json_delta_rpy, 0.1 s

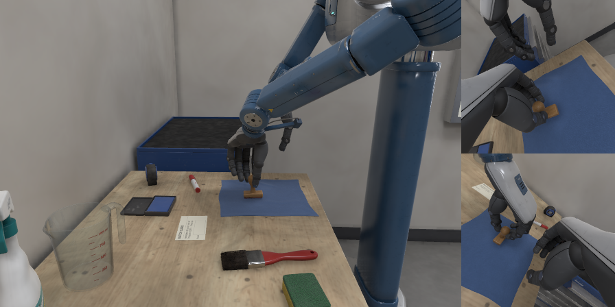R 382 209 141, -1 1 -100, 100 8 -1, 44, tips 21 34 177, 30 99 178, 5 99 178, -18 100 173, -39 103 155. L 446 334 67, 0 0 -100, -20 98 0, 21, tips 21 -46 176, 30 -88 178, 5 -89 178, -18 -83 173, -40 -86 155. Camera 465 1321 462, 5 -95 -30, -100 -6 0

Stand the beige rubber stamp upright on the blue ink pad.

{"left": {"position": {"x": 1.9, "y": 1.1, "z": 8.6}, "rotation": {"roll": 0.0, "pitch": 0.0, "yaw": 1.5}, "grip": 0.04}}
